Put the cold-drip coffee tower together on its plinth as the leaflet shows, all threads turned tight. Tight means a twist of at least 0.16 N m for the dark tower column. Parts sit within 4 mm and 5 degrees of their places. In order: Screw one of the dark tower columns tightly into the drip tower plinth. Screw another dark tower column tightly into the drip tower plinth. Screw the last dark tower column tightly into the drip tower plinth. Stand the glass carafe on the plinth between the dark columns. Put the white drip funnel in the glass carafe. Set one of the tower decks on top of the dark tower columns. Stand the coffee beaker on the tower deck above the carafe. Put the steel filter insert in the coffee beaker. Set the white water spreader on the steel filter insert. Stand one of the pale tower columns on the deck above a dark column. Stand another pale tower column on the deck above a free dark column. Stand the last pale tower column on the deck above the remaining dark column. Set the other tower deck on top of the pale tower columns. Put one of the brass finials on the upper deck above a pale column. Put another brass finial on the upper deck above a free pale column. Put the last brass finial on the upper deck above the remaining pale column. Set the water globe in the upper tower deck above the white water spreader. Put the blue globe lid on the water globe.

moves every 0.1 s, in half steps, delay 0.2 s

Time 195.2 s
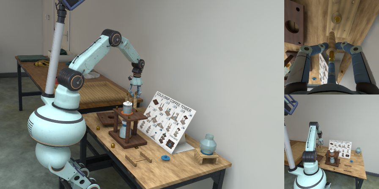C517 R503663763500600500599500517021t500482646i516509646m484510645e456551705

R525432391
R526438385
R522444383
R516444381
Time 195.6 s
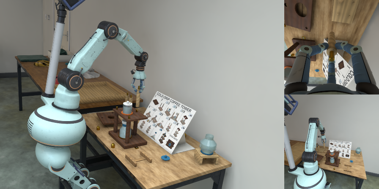C517 R508645741500600501599499517021t500482646i516510646m484509645e452538690

R510444380
R504444380
R497444381
R490444381497502501500
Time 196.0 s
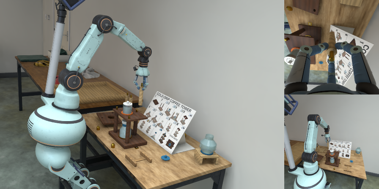C517 R512634719500600501599500517021t500482646i516510646m484509645e445529676

R483444382
R476446383
R470450383
R467458388
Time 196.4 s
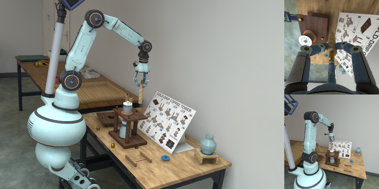C517 R511620690500600501599500516021t500482646i516510646m484509645e434522666

R471472394
R475492407
R478516423
R484540441
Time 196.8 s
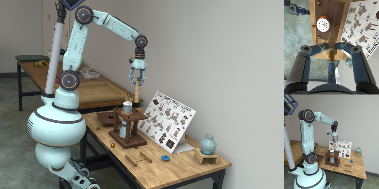C517 R504611665500600501599500516021t500482646i516510646m484509645e422519662

R490556459
R496560479
R499544493
R498520499
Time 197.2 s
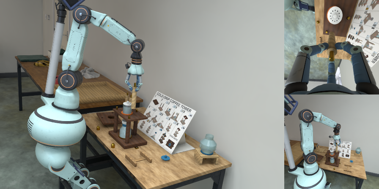C517 R501618652500600501599500516021t500482646i516510646m484509645e422519661

hold
hold
hold
R492502492
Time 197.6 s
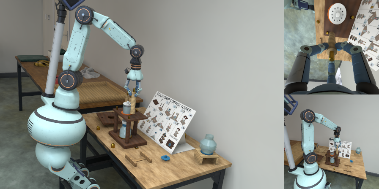C517 R500624651500600500599500516021t500482646i516510646m484509645e425519661

R481504488
R478504486m525487485
R480504487
R488508493
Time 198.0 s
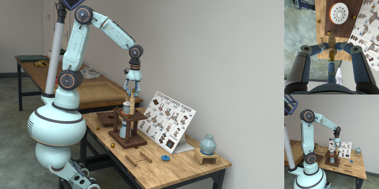C517 R499625650500600500599500516021t500482646i516510646m484509645e423519661

R497512497
R500518500
R500522500
R499524502
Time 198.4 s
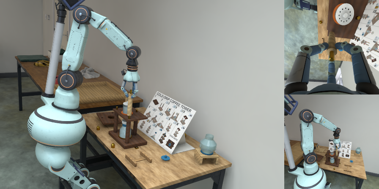C517 R496626648500600500599500516021t500483646i516510646m484510645e422519661

R500522500
R500514500
hold
hold
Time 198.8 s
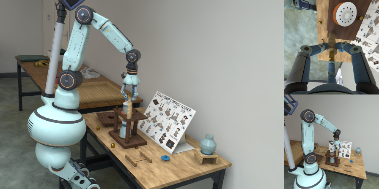C517 R496631648500600500599500516021t500483646i516510646m484510645e425519661

Rt500514492i482490489m519490489
R500500500t500505498i493496497m507496497
Rt500499500i501500500m499500500
Rt500497500i502501500m497501500
Rt500495500i504502500m496502500
Rt500491500i507504500m493504500
Rt500492501
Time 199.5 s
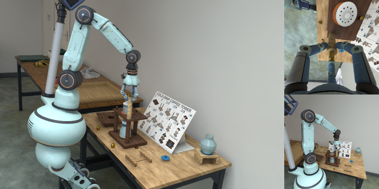C517 R496632648500600500599500516026t500480646i518511646m481511646e425519661

Rm496502501
R500498500t500497501i504502501m497502501
R500484500t500497500i503502500m497502500
R500464500t500497500m498501500
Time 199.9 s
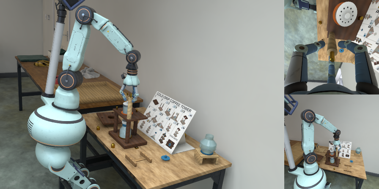C517 R496632648500600500599500516041t500472646i524514646m475514646e425519661

R500450500i502501500
R499444502
R504458517
R509482539
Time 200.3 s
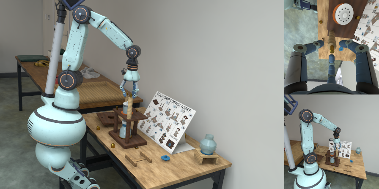C517 R496623648500600500599500516046t500469647i527516646m473515646e421519661

R518508571
R525524600500500500500
R527532614
R529536621
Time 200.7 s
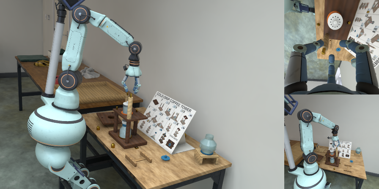C517 R498620656500600500599500516047t500469647i527516646m473515646e420519661

R527540625
R525542624
R521542624
R514540624
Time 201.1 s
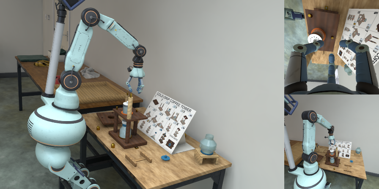C517 R503629685500600499599500516047t500469647i527516646m473515646e430521664

R508542623
R504542623503498499500
R498542626
R494542626
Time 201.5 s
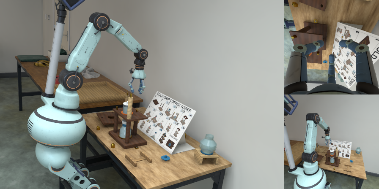C517 R506638712500600499599500516047t500469647i527516646m473515646e442527674

R488542625
R481542625
R478542623
R473542623
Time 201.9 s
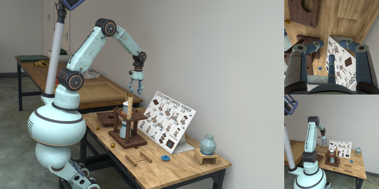C517 R503647739500600499599500516047t500469647i527516646m473515646e450535688

R474540622
R474540617
R478534597
R484526574
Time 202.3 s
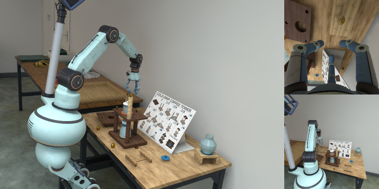C517 R497655765500600499599500516047t500469647i527516646m473515646e452546704

R493514543
R497506516502498501500
hold
R501500498502500501500
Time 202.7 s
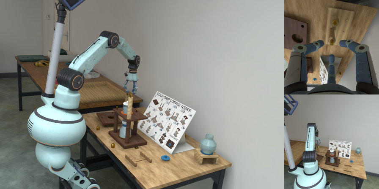C517 R494660779500600499599500517047t500469647i527516646m473515646e453556714

hold
hold
R501508498
R501520498
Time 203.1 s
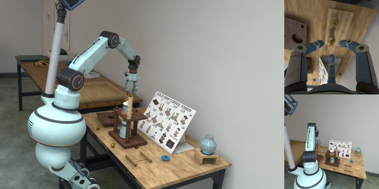C517 R494660779500600500599500517047t500469647i527516646m473515646e453556714

R500532500
R500538500
R500538500
R500538500
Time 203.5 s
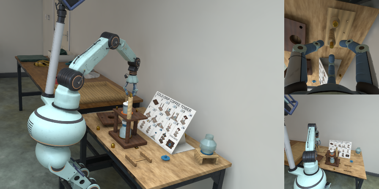C517 R494665778500600500599500517047t500469647i527516646m473515646e454558715

R500538500
R500534500
R500522500
hold
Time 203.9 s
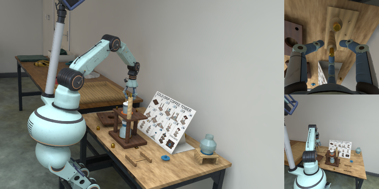C517 R494673778500600500599500517047t500469647i527516646m473515646e455562717

hold
Rt500502500i498499500m502499500
Rt500512500i490494500m510494500
hold
Rt500512500i490494500m510494500
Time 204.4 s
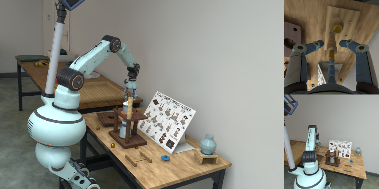C517 R494675778500600500599500517046t500469647i527516646m473515646e456563718

Rt500502499i498499499m502499499
Rt500507497i491495496m509495496
Rt500515492i482489489m518489489
Rt500521489i474485483m525485483
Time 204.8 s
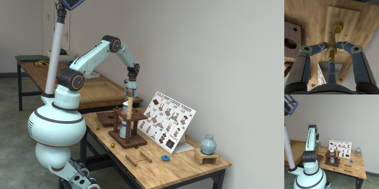C517 R494675778500600500599500517025t500480647i518511647m482510647e456563718

Ri476486484
R500488500m524486484
R500472500i477486485m524487485
R506462485
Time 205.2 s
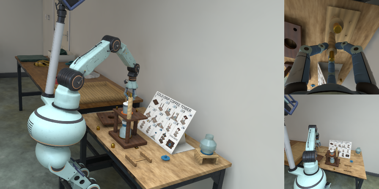C517 R494675778500600500599500517021t500482645i516509645m484509645e456563718

R516460463
R531452437
R544446412
R550444398
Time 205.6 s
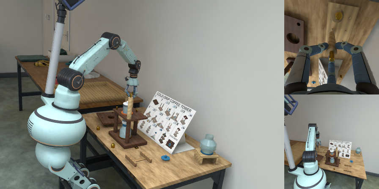C517 R496668775500600500599500517021t500482645i516509645m484509645e455558714

R550448393
R544450393
R537448389
R529446386498498499500
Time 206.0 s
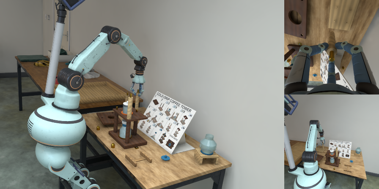C517 R508655751500600501599500517021t500482645i516509645m484509645e456546700

R521446385
R513448384
R505448382
R498448382
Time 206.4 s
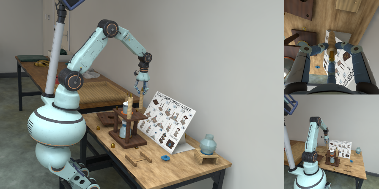C517 R513645729500600501598500518021t500482645i516509645m484509645e453536686

R492448381
R489450384
R485450387
R486458405
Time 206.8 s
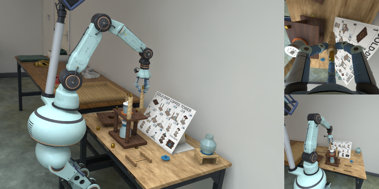C517 R514634704500600501598500518021t500482645i516509645m484509645e445527673

R491470431
R496484463
R499494487
hold
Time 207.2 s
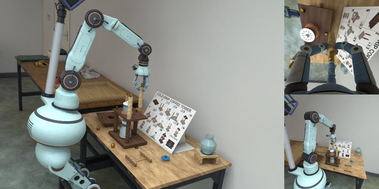C517 R511624682500600501598500518021t500482645i516509645m484509645e436523665

hold
R490502493
R480504485
R478506484
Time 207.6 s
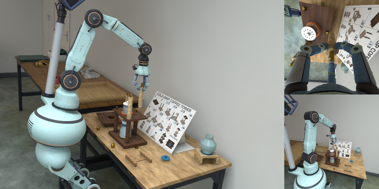C517 R511624681500600500598500518021t500482645i516509645m484509645e435522665

R480508485
R489512491
R496514498
R500518500
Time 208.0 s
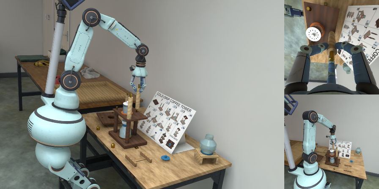C517 R507626678500600500598500518021t500482645i516509645m484509645e432521664

R500522500i476487485m524486484
R500524500
R499522502
R499514502
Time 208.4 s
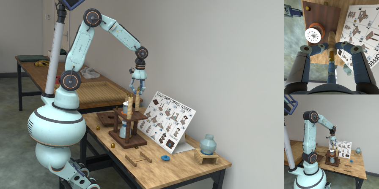C517 R507630678500600500598500518021t500482645i516510645m484509645e433522664

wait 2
R500502500t500510496i488493494m513492494
Rt500499500i499500500m501500500
Rt500498500i502501500m498501500
R500502500t500496500i503502500m497502500
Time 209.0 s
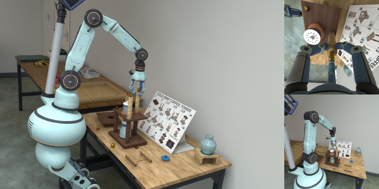C517 R506632678500600500598500518021t500482646i516510645m484509646e434522665

Rt500493500i506503500m494503500
Rt500492500i507504500m493504500
Rt500494501i505502501m495503501
R500496500t500494501i505503501m495503501
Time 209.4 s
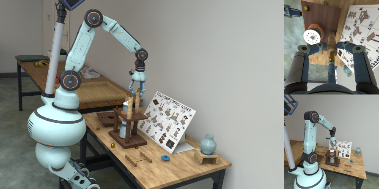C517 R506632678500600500598500518032t500476646i521512646m479512646e435522665

R500482500
R500464500
R500448500
R499440502500498500500i501500500
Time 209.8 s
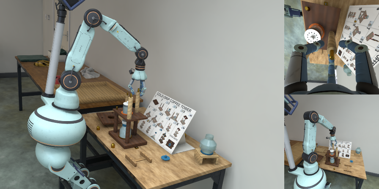C517 R507630678500600500598500518045t500469647i526515647m474515647e434522664

R497448516
R493466536500496500500
R490492570500490500500
R486514598500486500500
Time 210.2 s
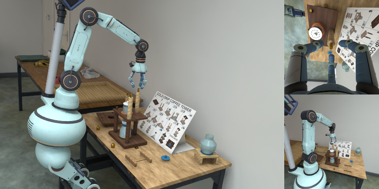C517 R506618680500600500598500519046t500469647i527516647m473515647e428520663

R483532615500482500500
R480542622500476500500
R480548622502470501500
R481550620502468501500
